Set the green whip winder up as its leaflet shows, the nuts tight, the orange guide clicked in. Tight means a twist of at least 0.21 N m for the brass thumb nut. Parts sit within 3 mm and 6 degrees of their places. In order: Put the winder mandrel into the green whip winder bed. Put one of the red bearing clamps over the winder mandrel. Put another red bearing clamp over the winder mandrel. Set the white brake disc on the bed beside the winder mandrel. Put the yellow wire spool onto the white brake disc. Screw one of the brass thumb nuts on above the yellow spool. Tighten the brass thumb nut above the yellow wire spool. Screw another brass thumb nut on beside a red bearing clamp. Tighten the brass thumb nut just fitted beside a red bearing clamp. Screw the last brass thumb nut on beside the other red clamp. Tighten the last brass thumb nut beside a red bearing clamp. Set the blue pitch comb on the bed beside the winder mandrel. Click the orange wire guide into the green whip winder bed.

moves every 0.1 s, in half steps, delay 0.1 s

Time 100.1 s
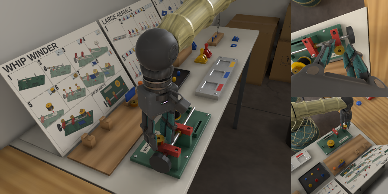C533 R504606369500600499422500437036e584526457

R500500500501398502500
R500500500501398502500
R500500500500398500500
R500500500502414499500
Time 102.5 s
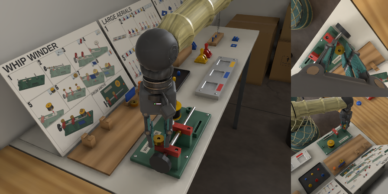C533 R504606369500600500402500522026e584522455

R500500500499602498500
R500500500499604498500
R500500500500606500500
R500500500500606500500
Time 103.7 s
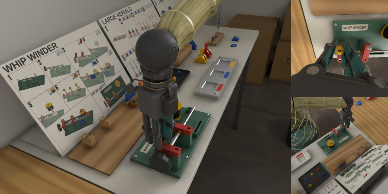C533 R504606369500600500585500553025e584508449

R500500500500606500500
R500500500500606500500
R500500500502606499500
R500500500502576499500
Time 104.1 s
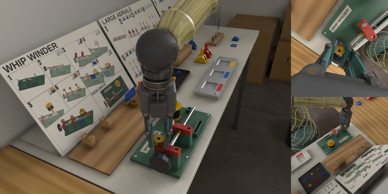C533 R504606369500600500597500477025e585501445

R500500500500532500500
hold
hold
R500500500500500500511
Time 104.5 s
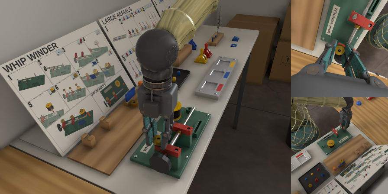C533 R504607369500600500593500463025e585500444

hold
hold
hold
R500500500500486500500
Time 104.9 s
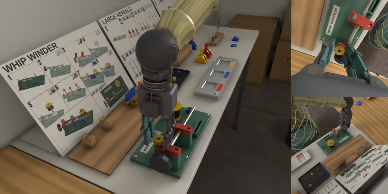C533 R504607369500600500593500463036e585500444

R500500500500448500500
R500500500500412500500
R500500500500396500500
R499500498501392502500
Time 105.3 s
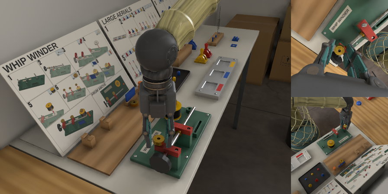C533 R504607369500600500599500517036e585505447

R500500497501392502500
R502498499500394500500
R501500502500394500500
R500500500500392500500
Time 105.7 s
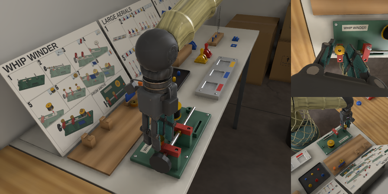C533 R504606369500600500556500583036e584511451

R502500499501392502500
R500500497501394502500
R500500500501394502500
R500500500500394500500
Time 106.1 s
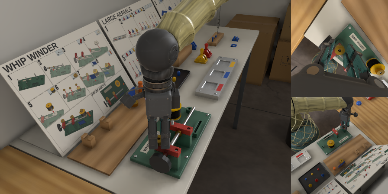C533 R504606369500600500480500598036e584516453

R500500500500394500500
R500500500500394500500
R500500500501396502500
R500500500501398502500
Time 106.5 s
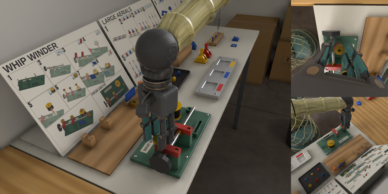C533 R504607369500600500417500555036e584520455

R502500499500398500500
R502500499500398500500
R499500498501398502500
R500500500501398502500e498522504
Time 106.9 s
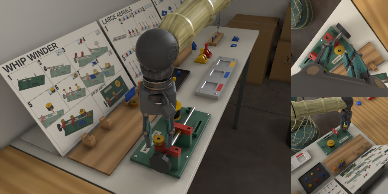C533 R504606369500600500402500483036e584524456

R500500500502398499500
R500500500500398500500
R502500499500398500500
R502500499501398502500
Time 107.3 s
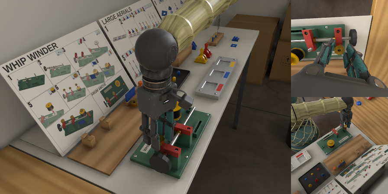C533 R504607369500600500441500419036e584528457

R500500500501400502500
R500500500501400502500
R500500500500424500500
R500498500500466500500
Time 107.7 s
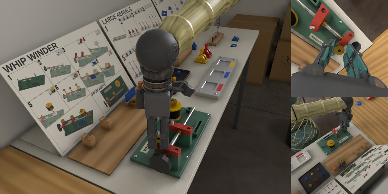C533 R504607369500600500505500400036e584529457

R500500500500492500500
hold
R500500500500500500464
hold
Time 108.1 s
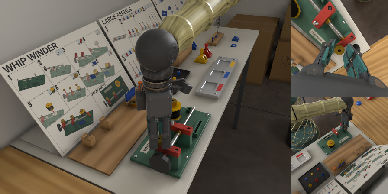C533 R504607369500600500509500400035e584529457

hold
hold
hold
R500500500500528500500
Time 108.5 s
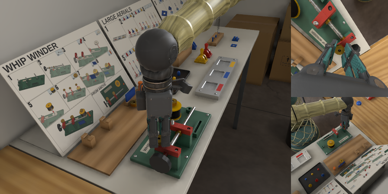C533 R504607369500600500509500400025e584529457

R500500500500568500500
R500500500500594500500e499498498
R500500500499600498500
R500500500499600498500
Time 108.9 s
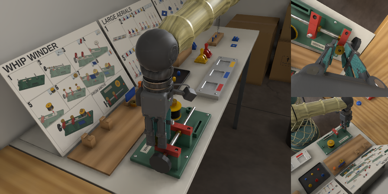C533 R504607369500600500450500413025e584529457

R500500500500602500500
R500500500500602500500
R500500500500602500500
R500500500500602500500
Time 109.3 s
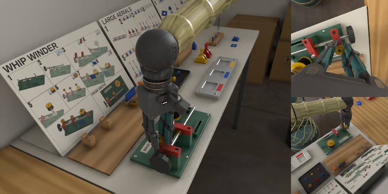C533 R504607369500600500404500471025e584525456

R500500500499602498500
R500500500499602498500
R500500500500602500500
R499500498500602500500
